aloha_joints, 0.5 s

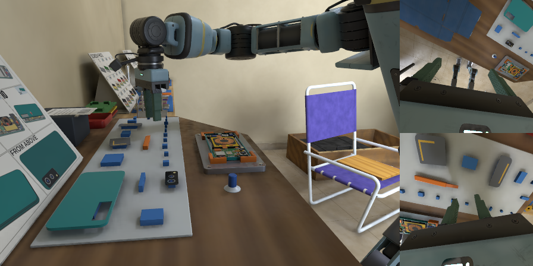R joints 105 66 -68 88 83 -96 8, 531 -468 52, 0 0 -100, 21 -98 0, 38. L joints 140 19 -74 86 -75 112 -108, 500 73 284, 0 0 -100, 0 -100 0, 110. Torso joints 320. Base. Camera 669 261 226, -33 -90 -30, -94 35 -1
[2.435, 0.330, -1.291, 1.501, -1.302, 1.952, -1.880, 1.00, 1.838, 1.156, -1.182, 1.535, 1.449, -1.676, 0.133, 0.34, 0.320, 0.000, 0.000, 0.000]

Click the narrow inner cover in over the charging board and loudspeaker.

[2.435, 0.330, -1.291, 1.500, -1.302, 1.952, -1.880, 1.00, 1.872, 1.058, -1.164, 1.214, 1.388, -1.685, 0.231, 0.34, 0.320, 0.000, 0.000, 0.000]
